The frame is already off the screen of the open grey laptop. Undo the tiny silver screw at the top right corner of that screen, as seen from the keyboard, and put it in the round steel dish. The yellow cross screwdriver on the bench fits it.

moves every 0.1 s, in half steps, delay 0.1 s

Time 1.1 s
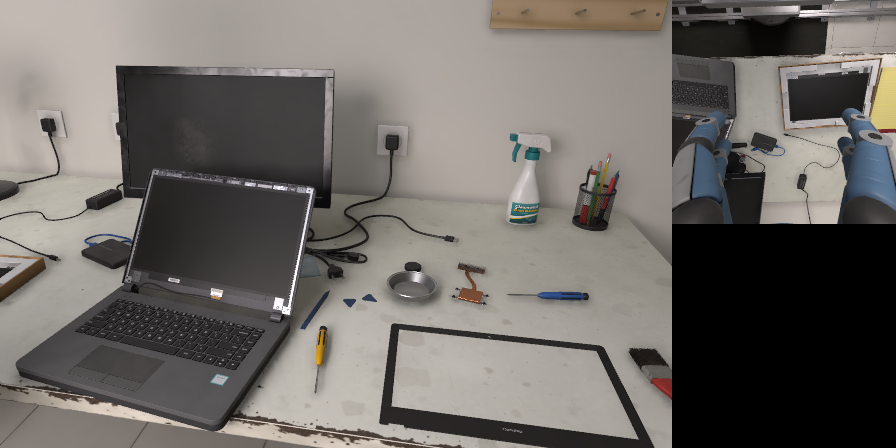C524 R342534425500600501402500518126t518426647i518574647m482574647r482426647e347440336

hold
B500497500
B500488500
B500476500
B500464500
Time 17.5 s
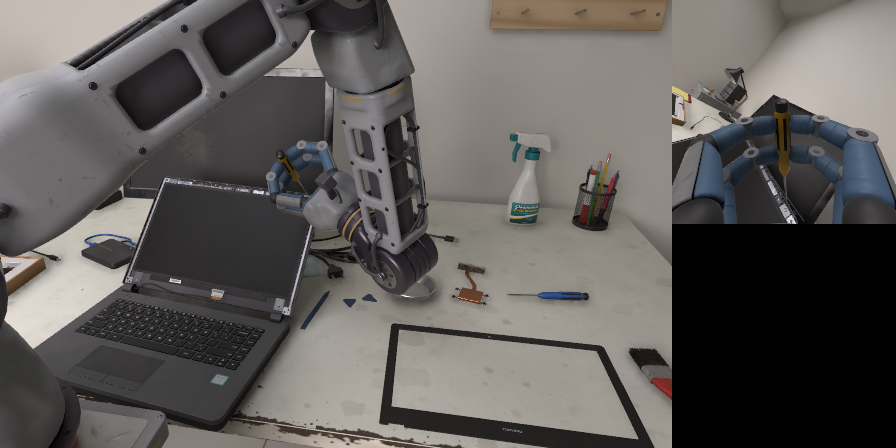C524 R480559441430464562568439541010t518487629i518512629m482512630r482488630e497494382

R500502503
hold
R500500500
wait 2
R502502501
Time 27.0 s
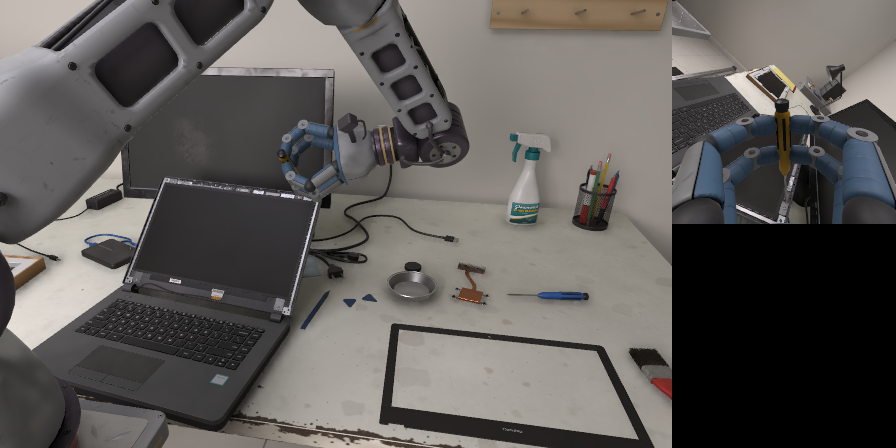C524 R480560440403518515498431572009t518487628i518512629m482512630r482488630e488486385

R500504497518566562500
R498502499514554551500
R498502499510540537500
R500504503507522519500
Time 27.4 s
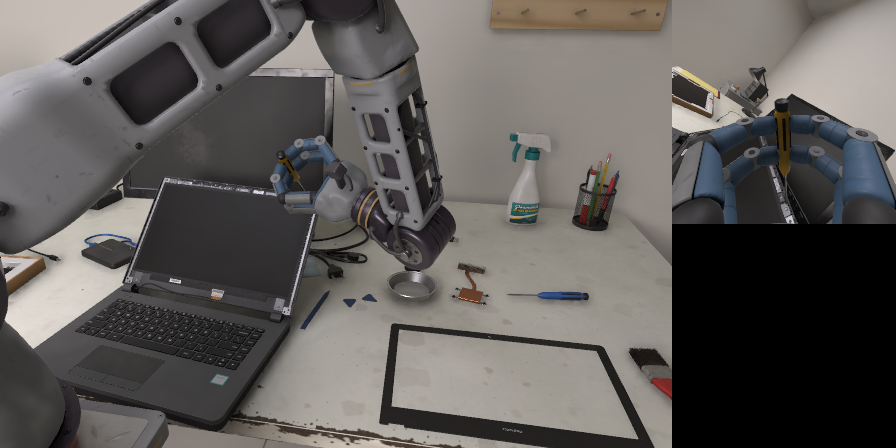C524 R480560441422472556558435549009t518487628i518512629m482512630r482488630e496492382

R502506504
hold
Rt500506497m500488494
hold
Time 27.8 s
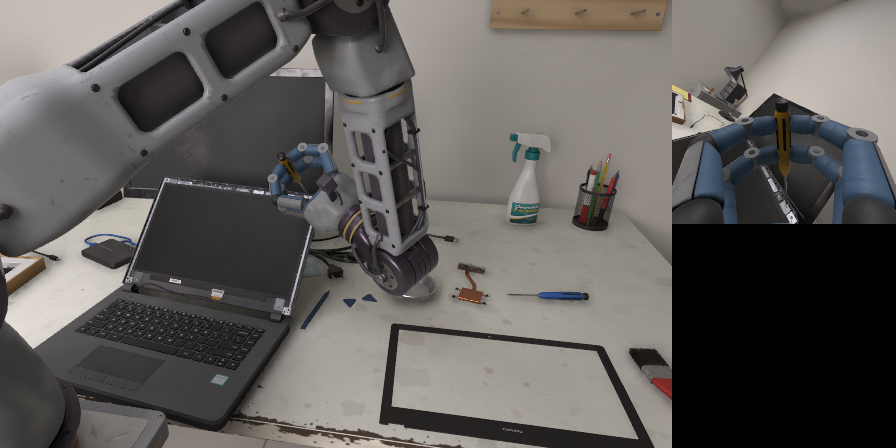C524 R481560441430464562568439541009t518487628i518512629m482512630r482488630e497495383

hold
hold
R497500503
R496500505
R498502506
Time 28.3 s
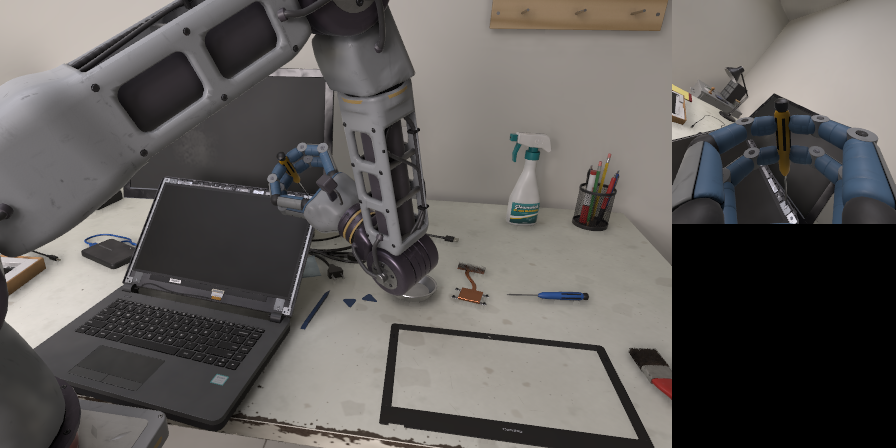C524 R481560442430464562568439541009t518487628i518512629m482512630r482488630e497494383

R500504506
R502506504
R502506504
R502504504
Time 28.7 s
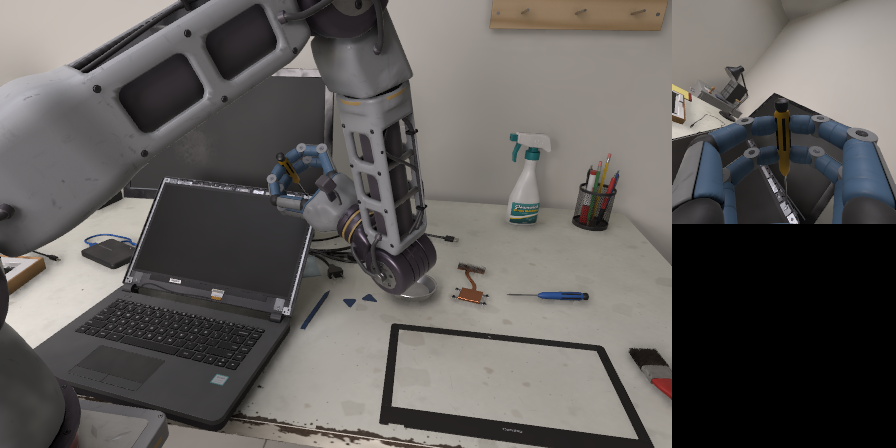C524 R480561443430464562568439541009t518487628i518512629m482512630r482488630e497495384

R500504506499500502500
R502508507
R502514510
R504516511
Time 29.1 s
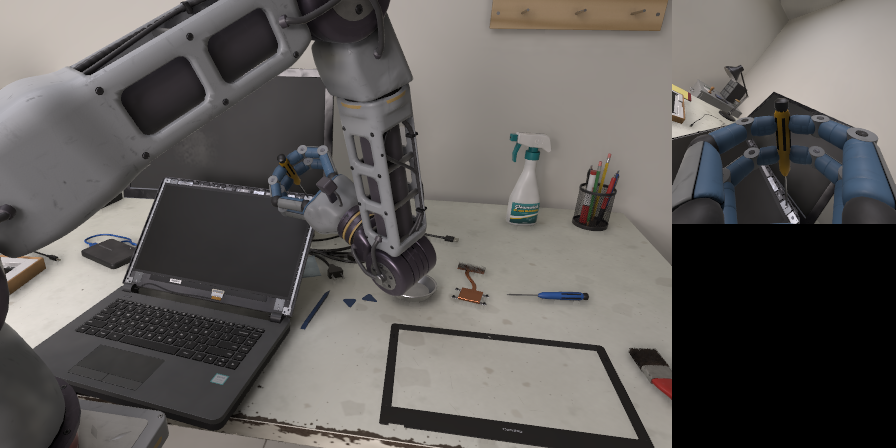C524 R481562444430464562568440542009t518487629i518512629m482512630r482488629e497497384

R505514512
R504512511
R502512510
hold
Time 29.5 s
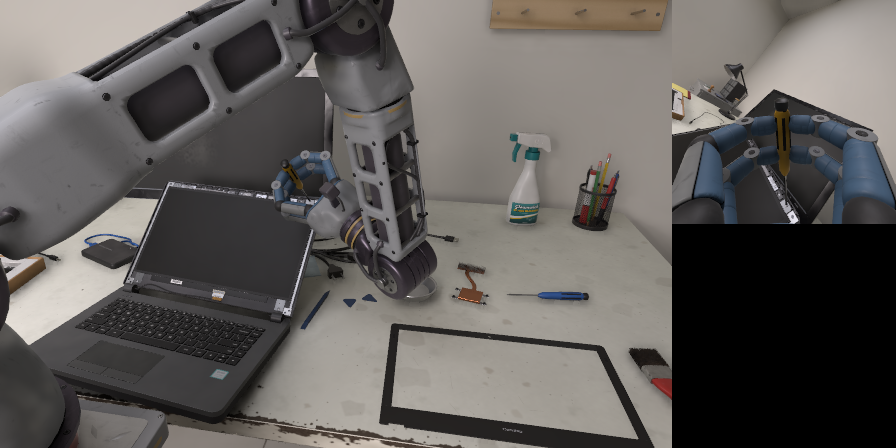C524 R482565446430464562568440542009t518487629i518512629m482512630r482488629e498500386

hold
hold
R502502501498490490500
R502502501494480482500
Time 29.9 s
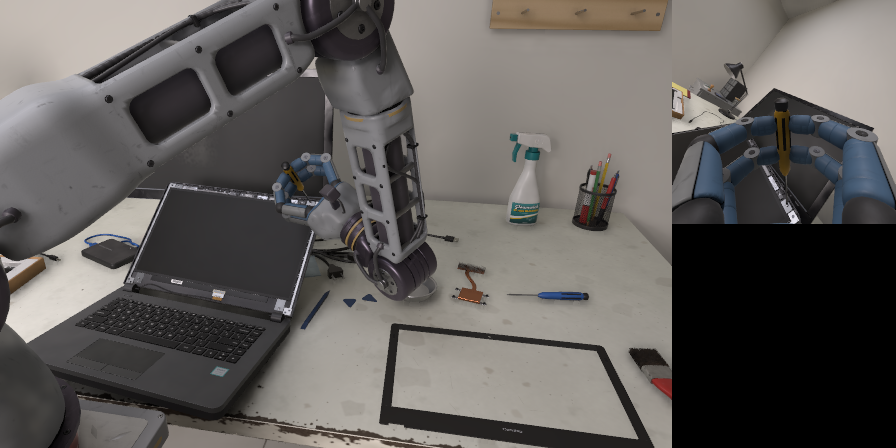C524 R482566447430464562568440541009t518487629i518512629m482512630r482488629e498500387

R502500501490468471500
R499500502487460463500
R500500500486454457500
R502502501485454456500
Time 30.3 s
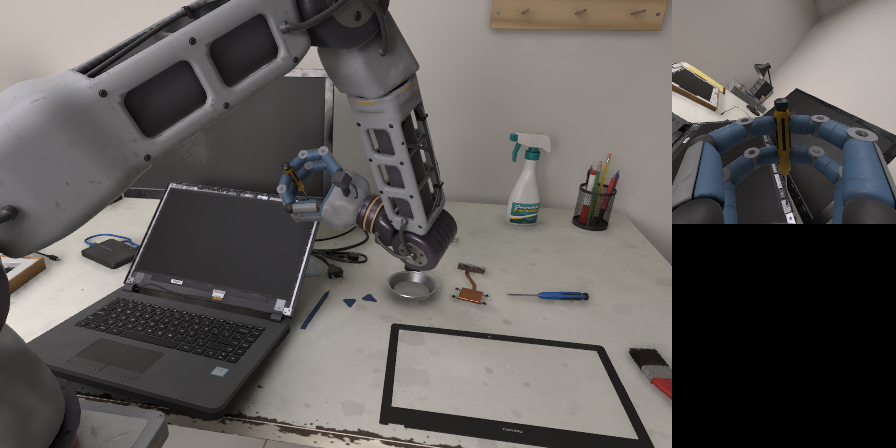C524 R481566446414483547545432557009t518487629i518512629m482512629r482488629e496497386

R502502501485454456500
R502500501485454456500
R500500503485454456500
R500502503485454456500
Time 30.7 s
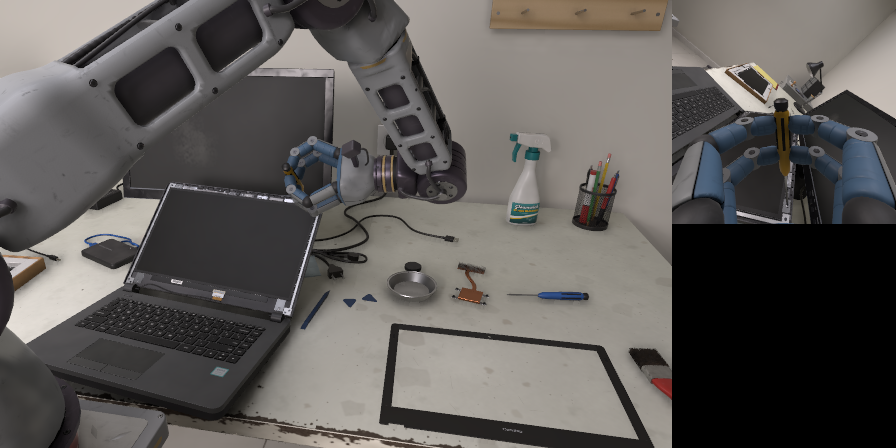C524 R481567445403516516501431573009t518487629i518512629m482512629r482488629e491493389

R502502501485454456500
R502500501485452456500
R500500503485452456500
R500500503485454456500
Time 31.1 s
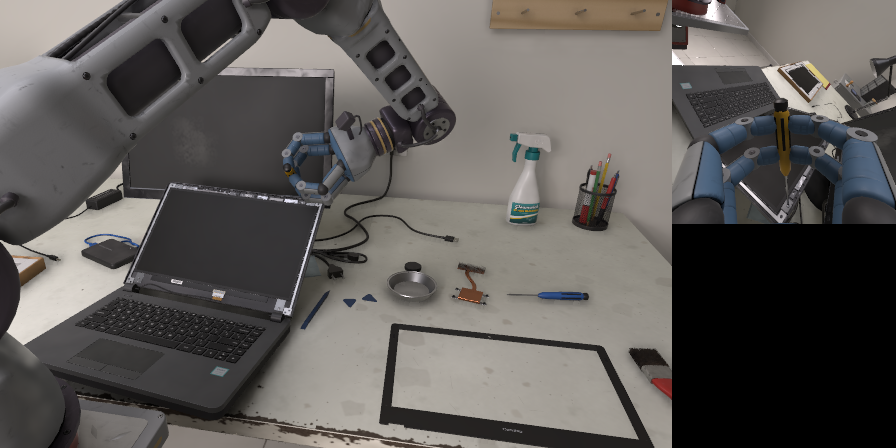C524 R482568444413545482457446572009t518486629i518512629m482512629r482488629e482491396

R502500501485454456500
R500502500485454456500
R500502503485454456500
R500500503485452456500
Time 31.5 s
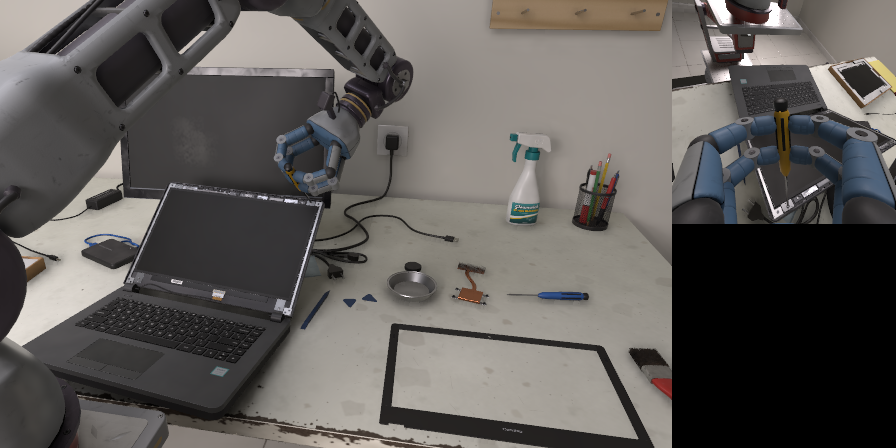C524 R483568443441565451422472556009t518486629i518512629m482512629r482488629e471489402

R500500503485452456500
R499500502485454456500
R499500502485454456500
R500500503485452456500
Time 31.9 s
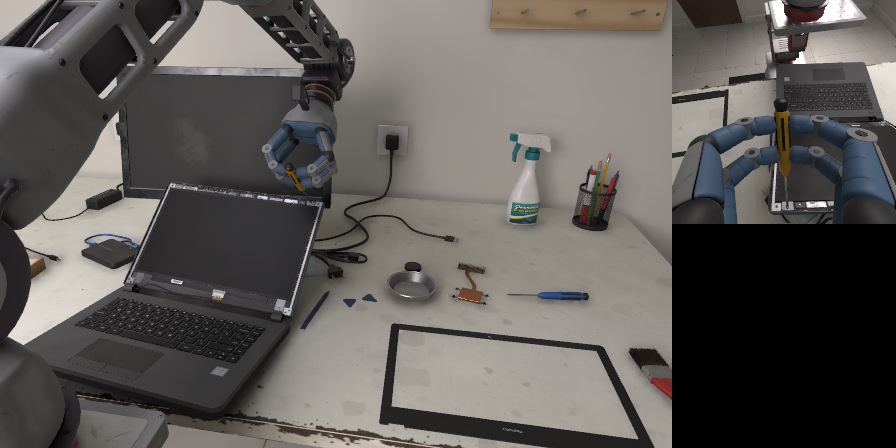C524 R484568443483571431404504528009t518486629i518512629m482511629r482488629e458486408

R502500501485452456500
R500502503485454456500
R499500502485454456500t500507495i500491496m500490496
R499500502485452456500
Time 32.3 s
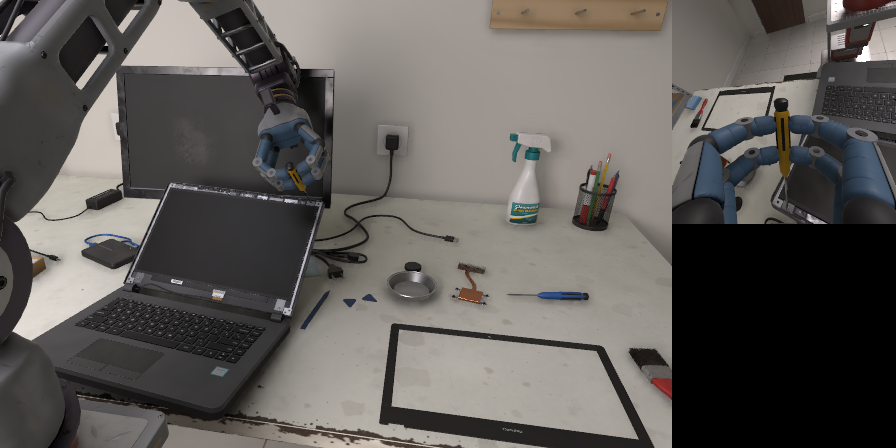C524 R485568443528561426407535494009t518486629i518512629m482511629r482488629e445484410

R499500502485452456500
R500502503485454456500
R500502503485454456500
R499502502485452456500
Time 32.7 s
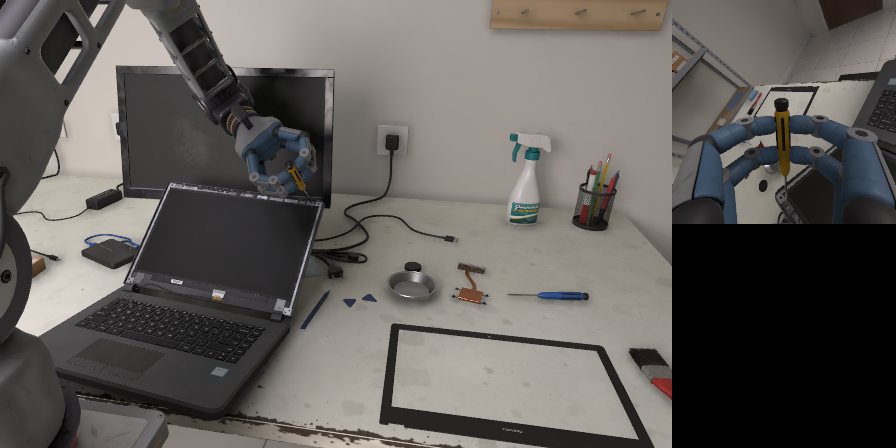C524 R486567443567539437429559461009t518487629i518512629m482511629r482488629e434482412

R499502502485452456500
R499502502485454456500
R499502502485454456500
R499502502485454456500
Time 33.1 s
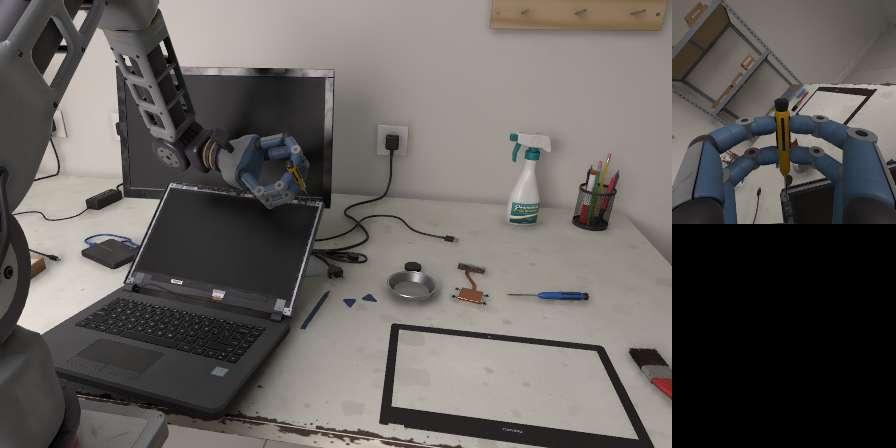C524 R487566444592508461467570437009t518487629i518512629m482511629r482488629e426485414

R499502502485454456500
R499502502486454457500
R499502502488462464500
R502502501491472474500
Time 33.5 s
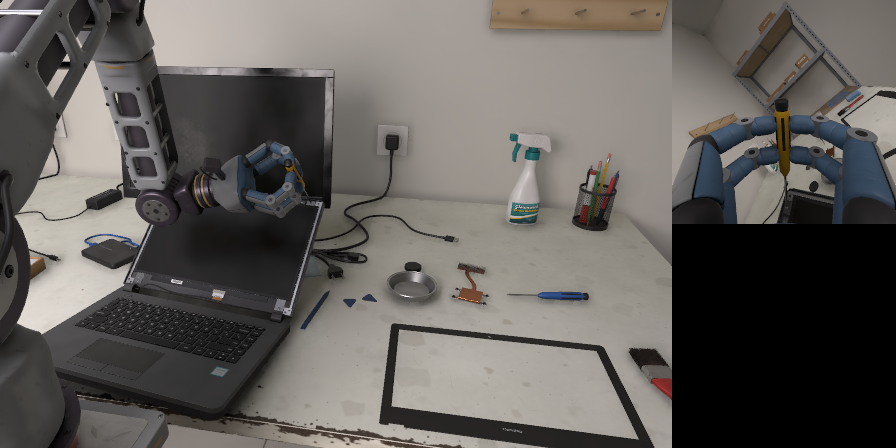C524 R487565445597475494512566426009t518487629i518512629m482511629r482488629e425491419

R502502501494484485500
hold
hold
hold
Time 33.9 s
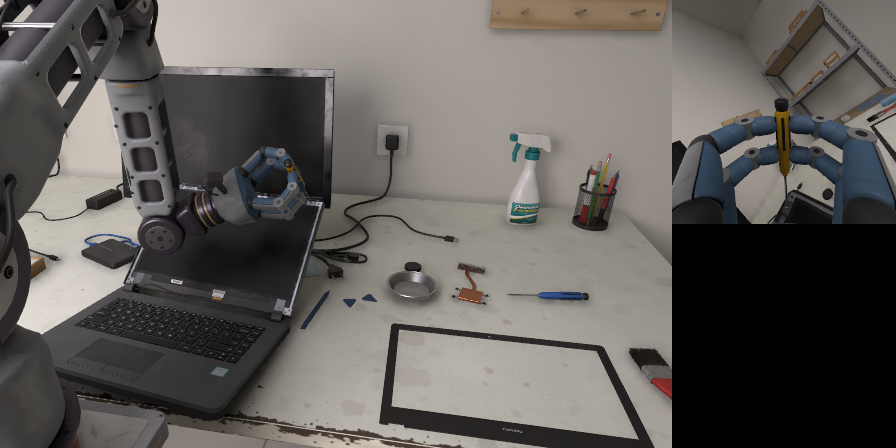C524 R486565446593464507529561426009t518487629i518512629m482511629r482488629e427495421

R500498497
R496492492
R495484488
R494480485
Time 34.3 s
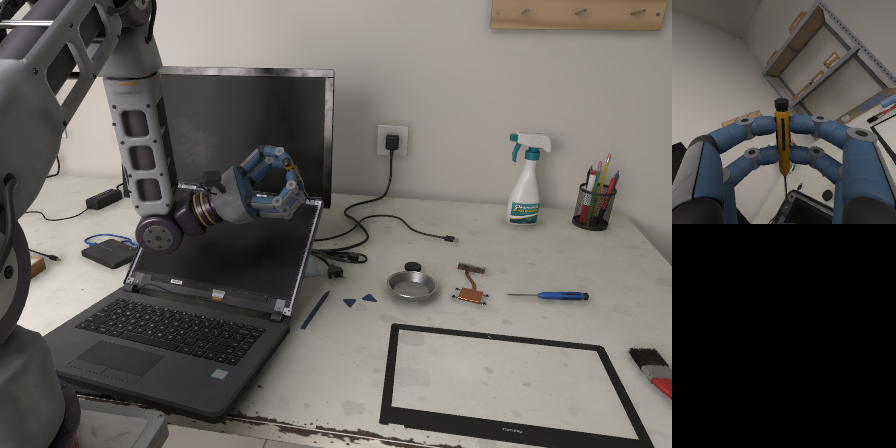C524 R486564444593464507530561426009t518487629i518512629m482511629r482488629e426495420

R495478481
R495478481502502501500
R496484486504514511500
R498492493508530528500
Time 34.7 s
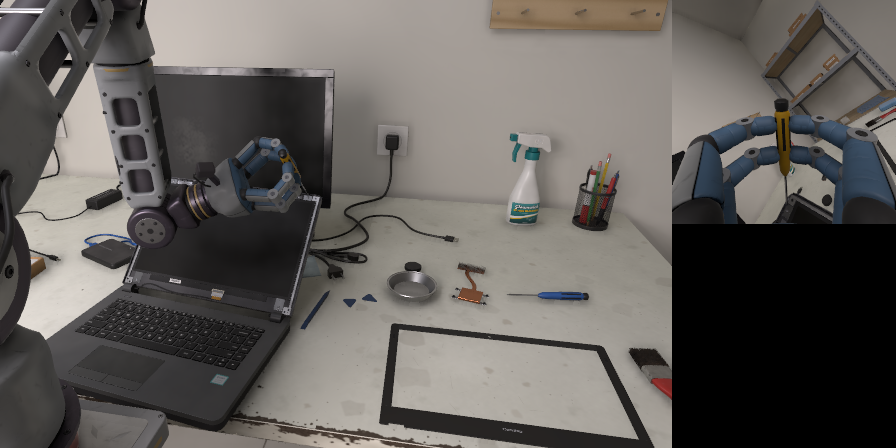C524 R485559440594465506528561426009t518487629i518512629m482512629r482488629e425490418

R498496499515548544500
R500498500521562556500
R502500501521568562500
R503500500521568565500
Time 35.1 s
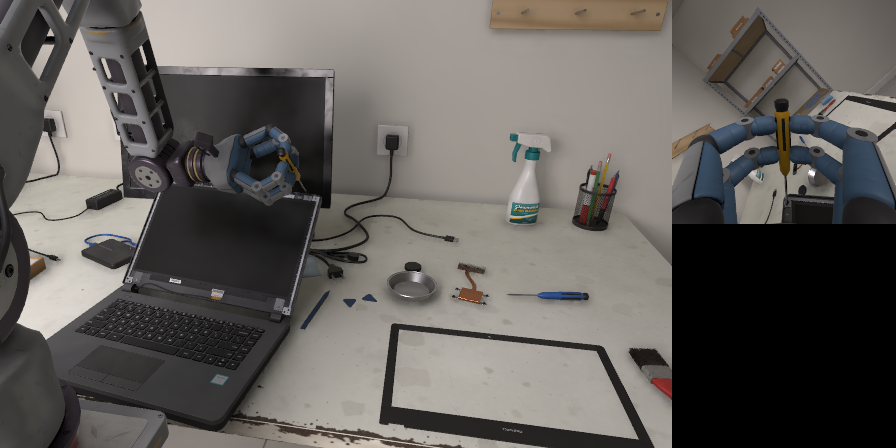C524 R485560439595499468478571433009t518487629i518512629m482512629r482488629e423481411

R503500500521568565500
R501500498521568565500
R501502498521568565500
R501500498523568563500
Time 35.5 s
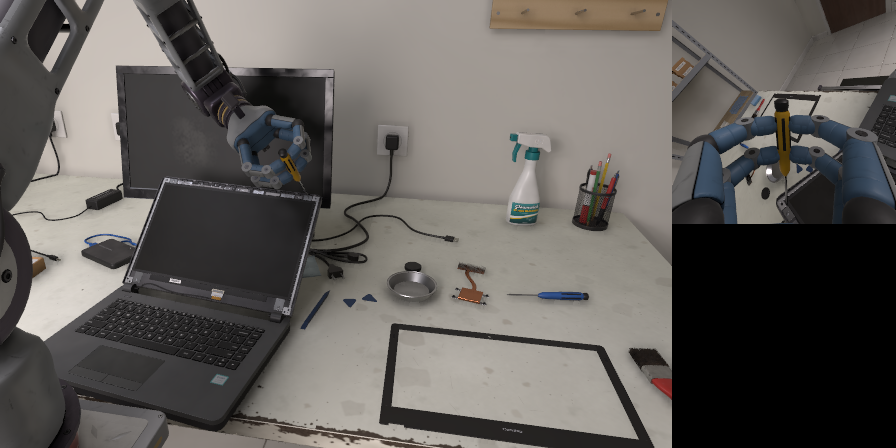C524 R484561438558545432422554469009t518487629i518512629m482512629r482488629e433476407

R501500498523568563500
R500502497521568565500
R501502496521568565500
R501502496518570565500
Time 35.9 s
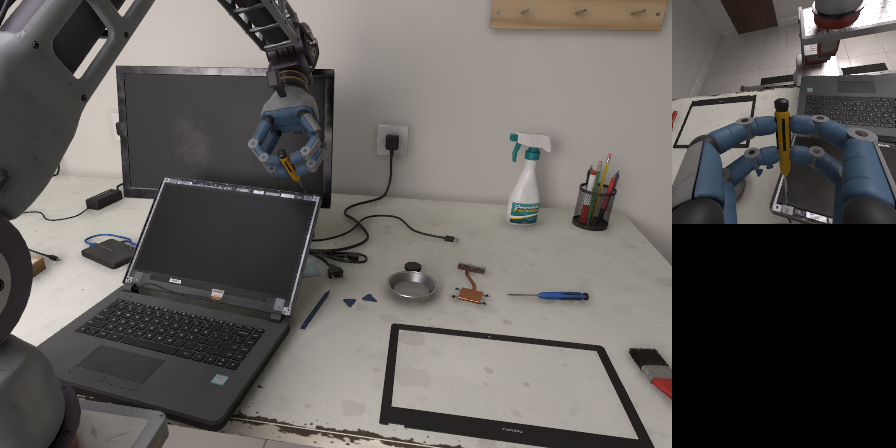C524 R482562438494570429403512520009t518487629i518512629m482512629r482488629e451478404

R501502496518570565500
R501504496518570565500
R500502494521570565500
R498504496520568566500
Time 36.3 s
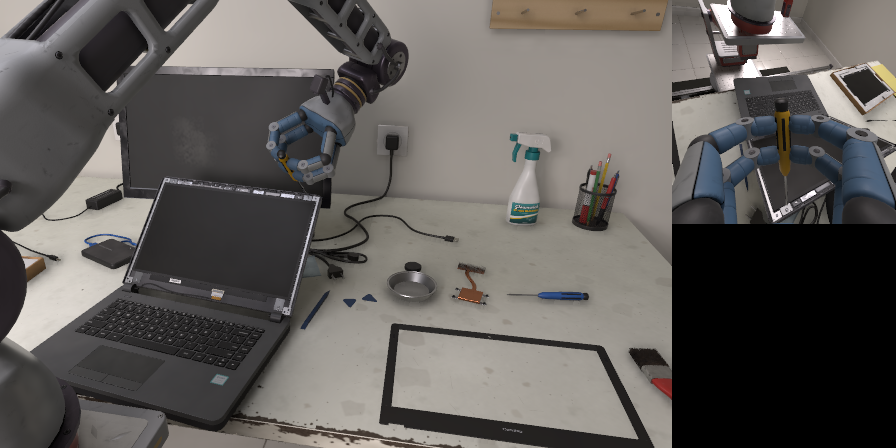C524 R481562439433561459430464561009t518487629i518512629m482512629r482488629e470482397

R498504496520568566500
R498504496518570565500
R497502495518570565500
R495504496520568566500
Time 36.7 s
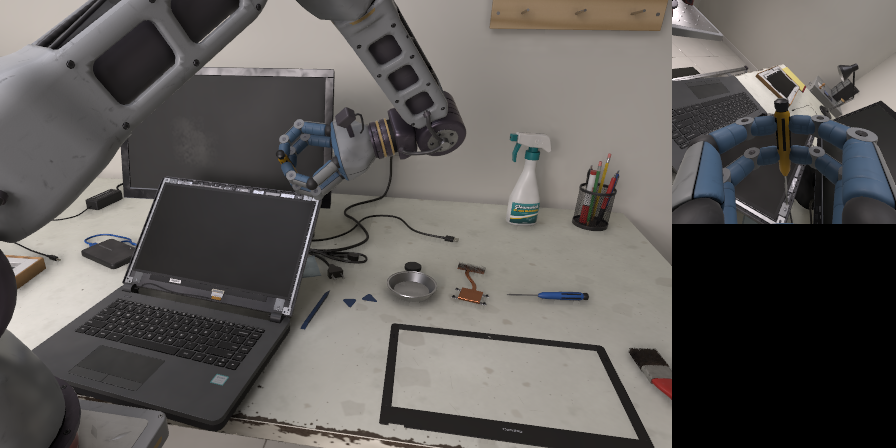C524 R480561440403524509490433573009t518487629i518512629m482512629r482488629e485485387

R497504497520568566500
R498502499520566564500
R498500499516554553500
R500500500512540539500
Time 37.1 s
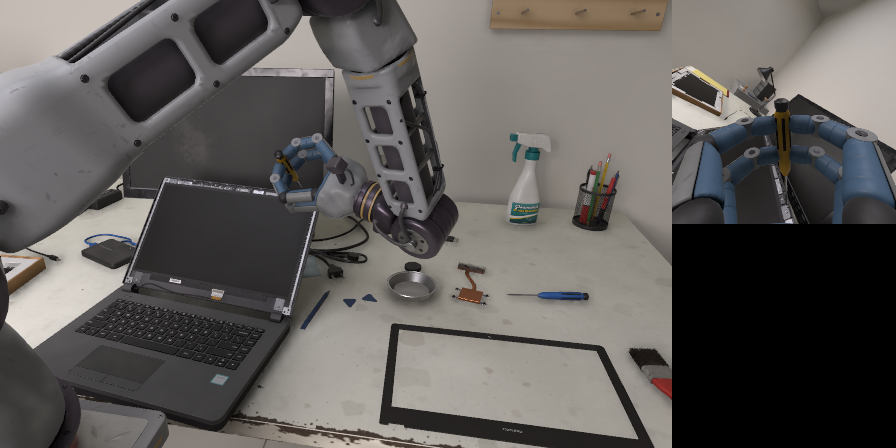C524 R480560441419476553554434552009t518487629i518512629m482512629r482488629e494490382

R500504503506522521500
R500506506t500507496i500490494
hold
hold
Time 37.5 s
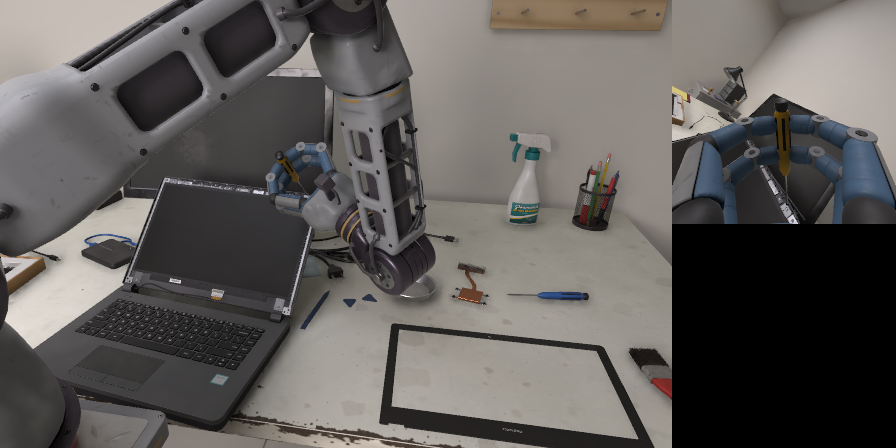C524 R480560442431464562568440541009t518487629i518512629m482512629r482488629e497494383

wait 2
R500502500
hold
R500504503
R500504506
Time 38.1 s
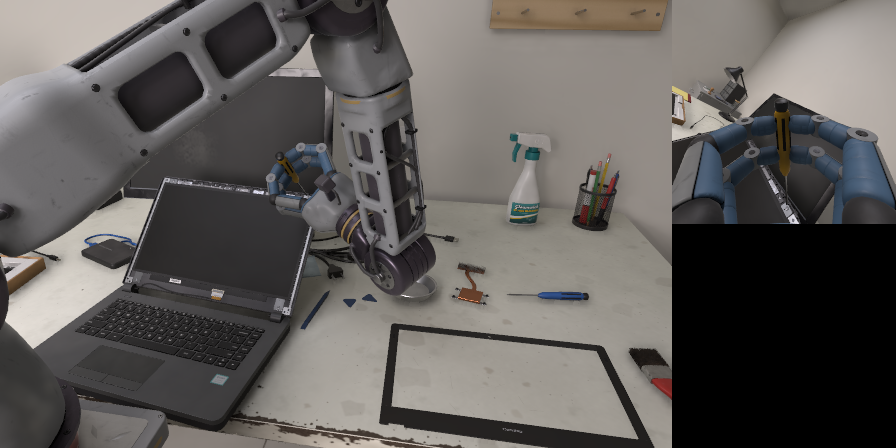C524 R480560442431464562568440541009t518487629i518512629m482512629r482488629e497495383

R500506506
R502504504
R502504504
R502506504
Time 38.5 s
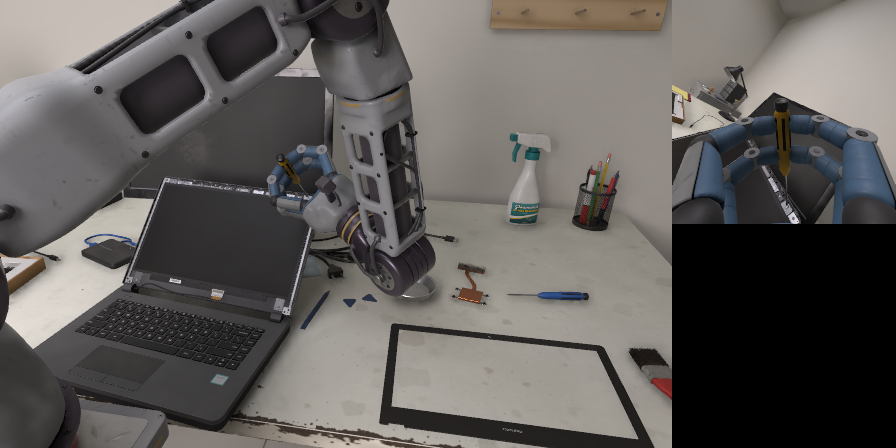C524 R480561443430464562568440541009t518487629i518512629m482512629r482488629e497496384

R502508507
R502512510
R504514511
R505516512
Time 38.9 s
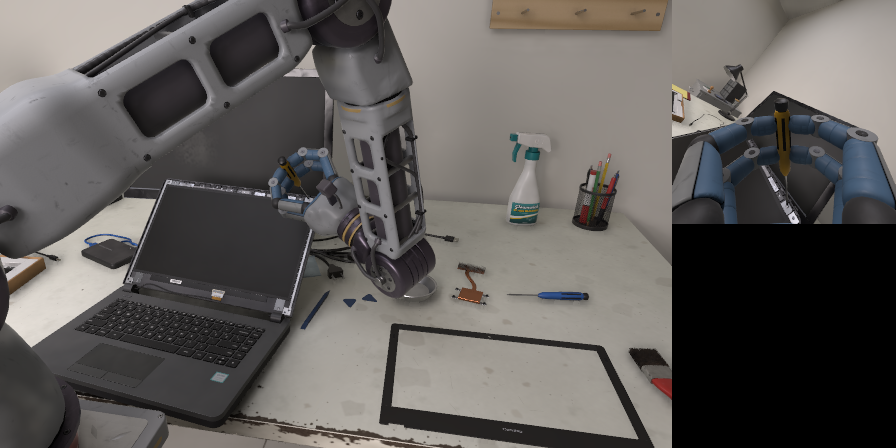C524 R481563445430464562568440541009t518487629i518512629m482512629r482488629e497497385

R504512511
R502512510
hold
hold
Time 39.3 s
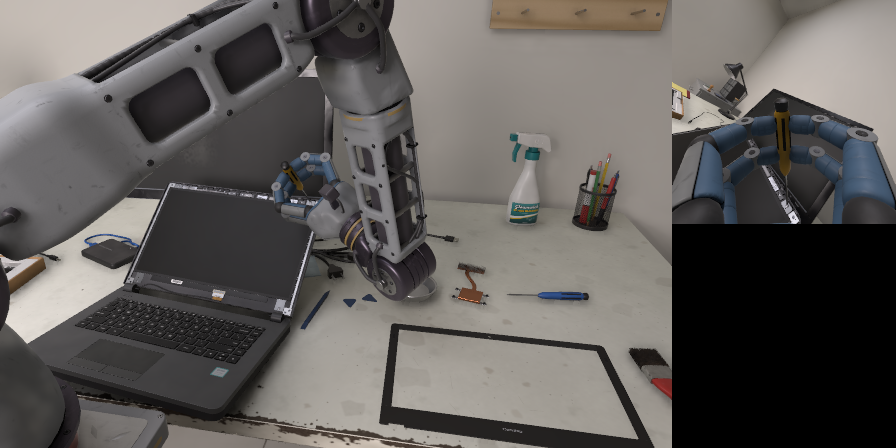C524 R482566446430464562568440541009t518487628i518512629m482512629r482488629e498500386

hold
hold
R501498496
R499492489
R496486486
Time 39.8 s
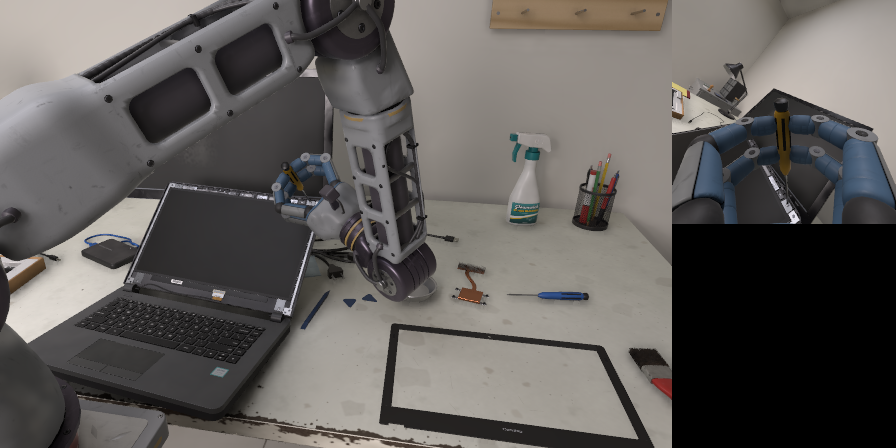C524 R482565446431464562568440541009t518487628i518512629m482512630r482488629e498500386

R494482485
R495478481
R494478479
hold
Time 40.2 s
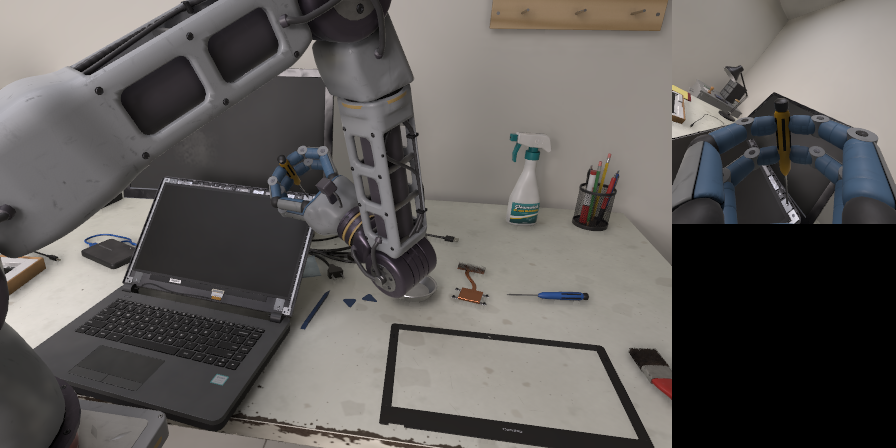C524 R481561442431464562568440541009t518487628i518512629m482512630r482488629e497496384

hold
hold
R500500503
R500500506
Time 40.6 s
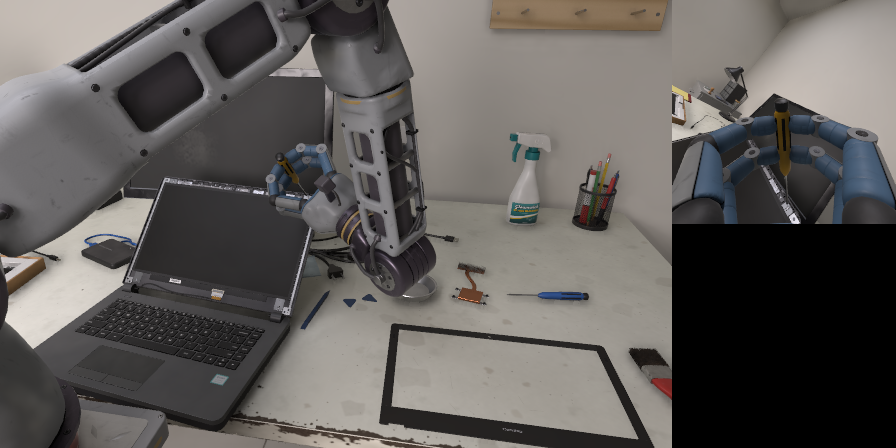C524 R480560441431464562568440541009t518487628i518512629m482512630r482488629e497495383

R500502506
R500504506
R502506504
R502506504i500490495m500488494
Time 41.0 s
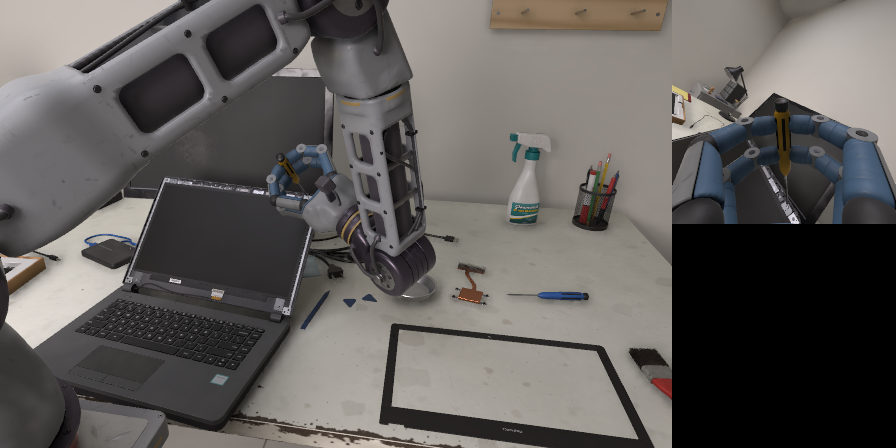C524 R480561443430464562568440541009t518487628i518512629m482512630r482488629e497495384

R502504504
R500504506
R502508507
R504514511
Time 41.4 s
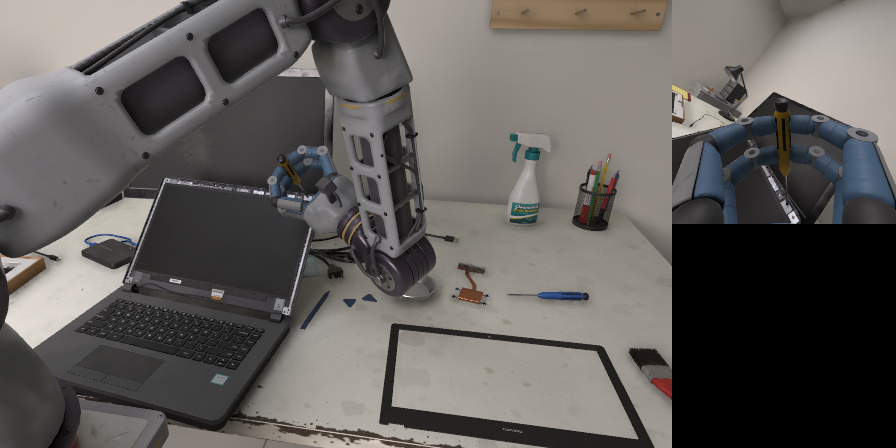C524 R481562443430464562568440541009t518487628i518512629m482512629r482488629e497496384

R504516511
R504514511
R504512511
R502512510
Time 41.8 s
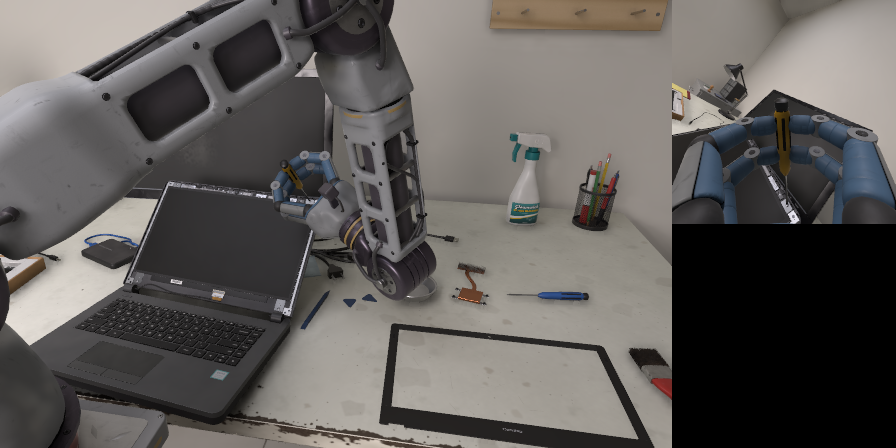C524 R481565446430464562568439541009t518487628i518512629m482512629r482488629e498499386

R502508507
hold
hold
hold
R500502500496490492500
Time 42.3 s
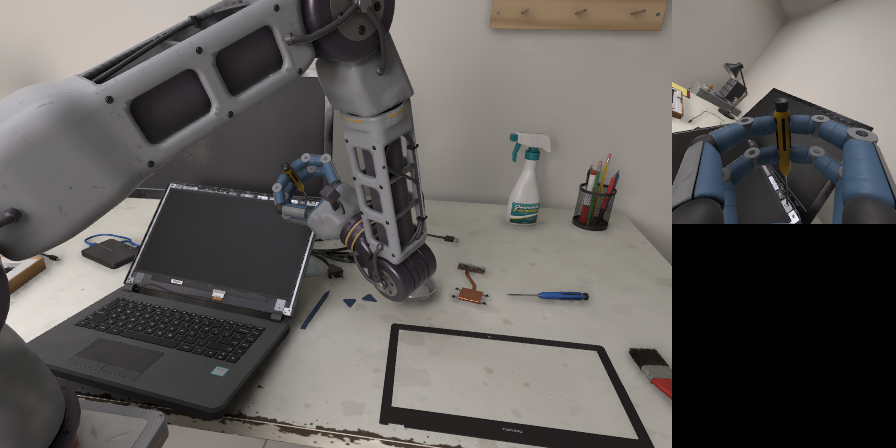C524 R482566447430464562568440541009t518487628i518512629m482512629r482488629e498501387

R500500500494480482500
R502500501490468471500
R502502501488458461500
R502502501485454456500
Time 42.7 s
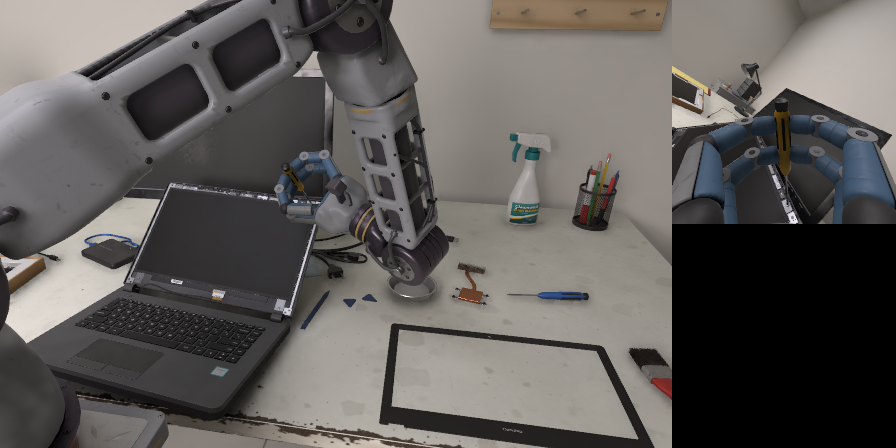C524 R482566446419475553555434552009t518487629i518512629m482512629r482489629e497498386

R500500503485454456500
R502500501485454456500
R502500501485454456500
R502500501485454456500
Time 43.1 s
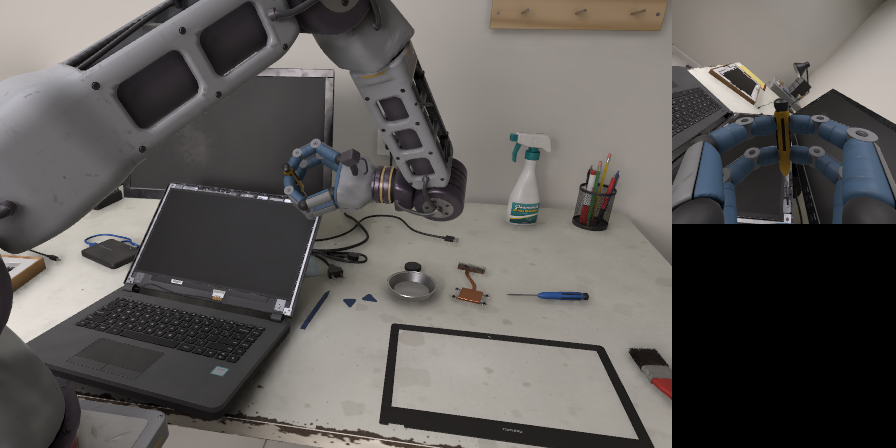C524 R481567445403507525512430570009t518487629i518512629m482512629r482489629e492494388

R500502503485454456500
R500500503485454456500
R500500503485454456500
R502500501485452456500
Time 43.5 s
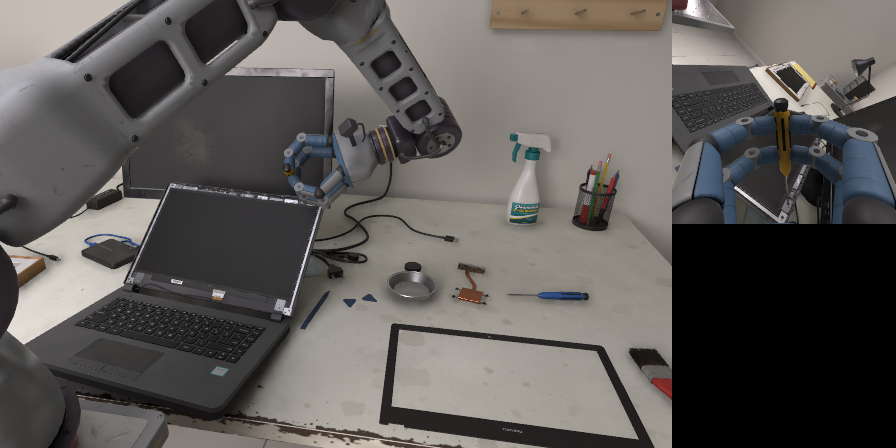C524 R482568445408539491468441574009t518487629i518512629m482512629r482489629e485491394

R502500501484452457500
R500500503484454457500
R500502503485454456500
R499502502485454456500
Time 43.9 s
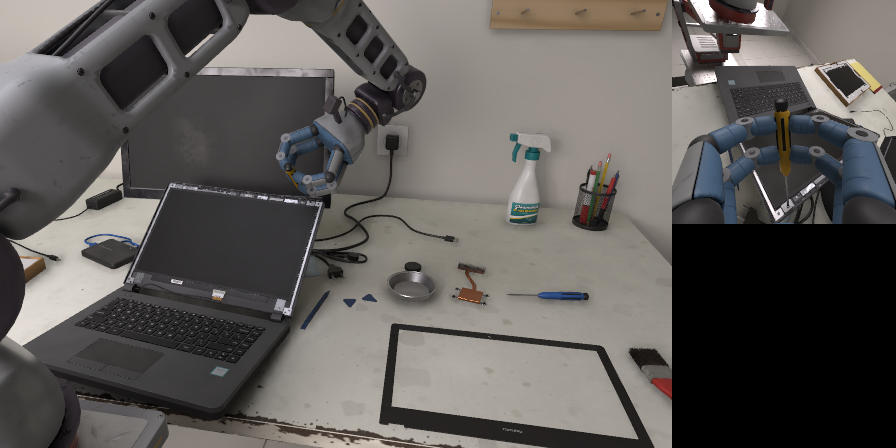C524 R483568444432561458430464561009t518487629i518512629m482512629r482489629e475490401

R500500503485454456500
R500500503485452456500
R500500503485452456500
R499500502485452456500
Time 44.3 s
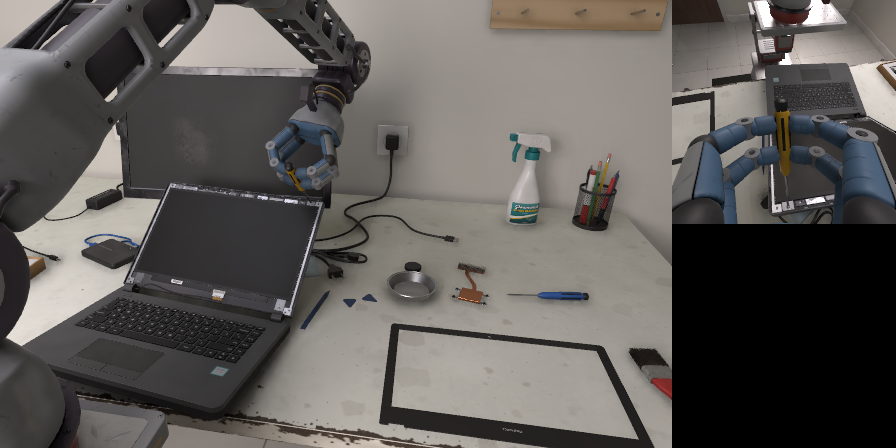C524 R484568443472570435407496536009t518487629i518512629m482512629r482489629e462487407

R499500502485454456500
R499500502485454456500
R500502503485452456500
R500500503485452456500
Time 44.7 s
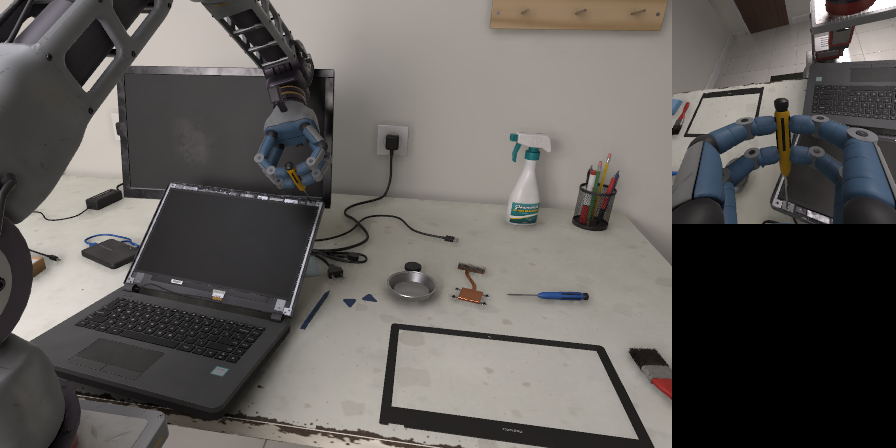C524 R485568443516565426404528503009t518487629i518512629m482512629r482488629e448484410

R499500502485454456500
R499500502485454456500
R497502503485452456500
R499502502485452456500
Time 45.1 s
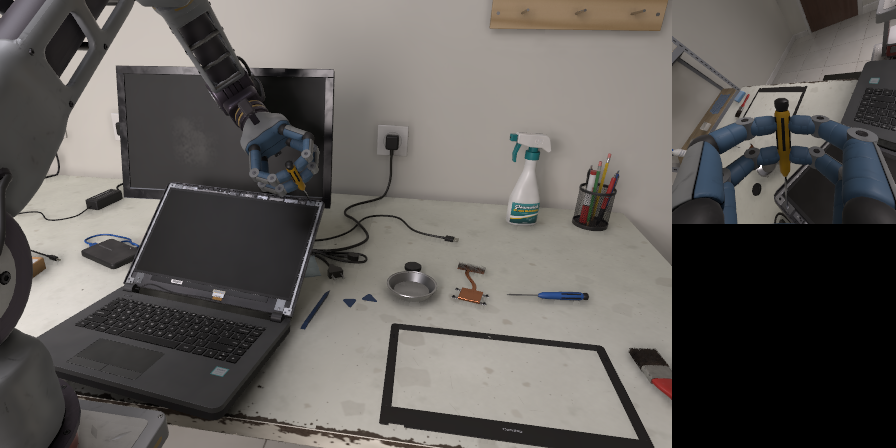C524 R486567443558545432422554469009t518487629i518512629m482512629r482488629e436482411

R499502502485452456500
R499502502485454456500i500491496m500489496
R499502502485454456500
R499502502485454456500
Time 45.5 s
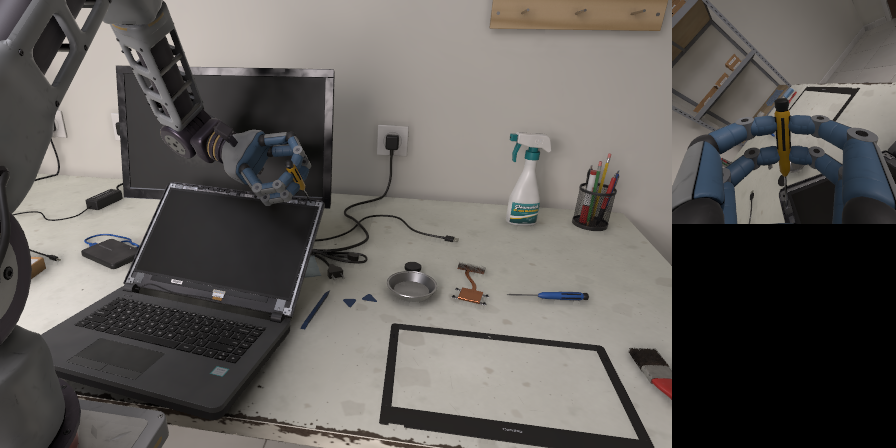C524 R486567444587516454457569442009t518487629i518512629m482511629r482488629e427484413

R499502502485452456500
R499502502485452456500
R499502502486454457500
R499504502488464464500
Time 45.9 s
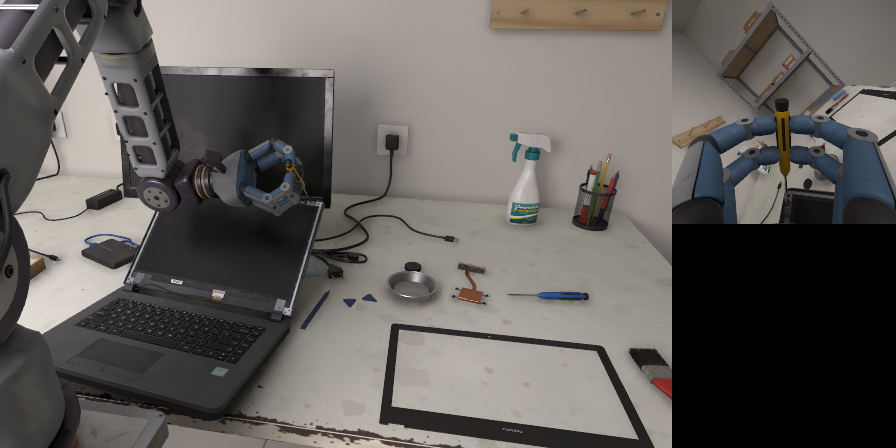C524 R487565445597483486501568427009t518487629i518512629m482512629r482488629e424489417

R499504502491474474500
R500502503494484485500
hold
hold
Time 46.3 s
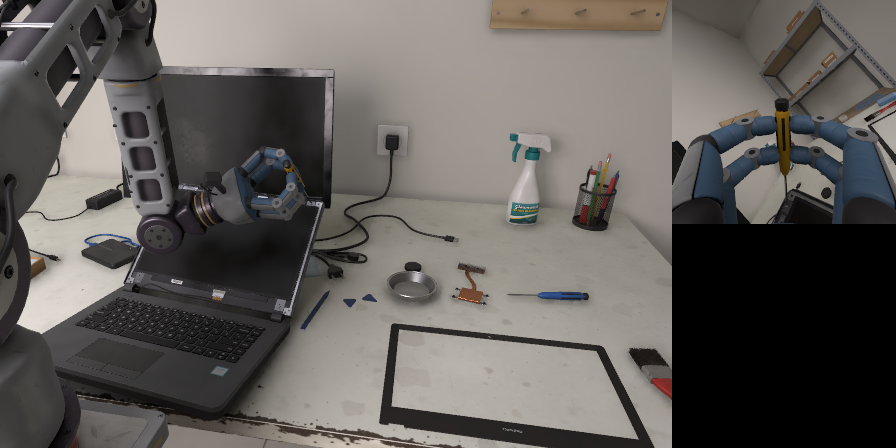C524 R486565446593464507529561426009t518487629i518512629m482512629r482488629e426496421

R500502500
hold
R500496497
R498490493
R496486486
